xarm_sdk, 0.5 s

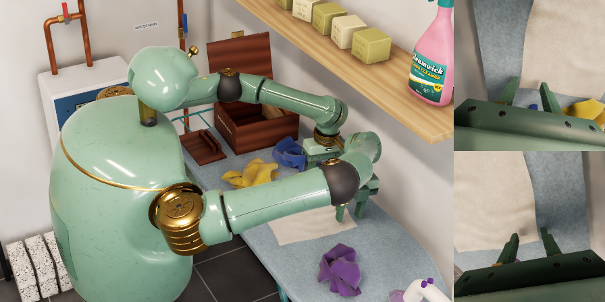R 570 -133 903, -8 0 -100, 99 -9 -8, 45. L 584 36 907, -7 0 -100, -99 10 7, 45. Base. Camera -233 -1173 2016, 33 75 -58, 91 -41 -1
right.set_servo_cartesian([570.3, -133.2, 903.4, -175.6, 0.3, 84.6])
right.set_gripper_position(346)
left.set_servo_cartesian([583.9, 36.4, 906.6, 175.9, -0.6, -95.5])
left.set_gripper_position(348)
base.move(0.0, 0.0, 0.0)

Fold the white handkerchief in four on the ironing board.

right.set_servo_cartesian([570.5, -132.5, 900.8, -175.6, 0.2, 84.6])
left.set_servo_cartesian([583.0, 36.7, 904.3, 176.0, -0.6, -95.5])
base.move(0.0, 0.1, 0.0)
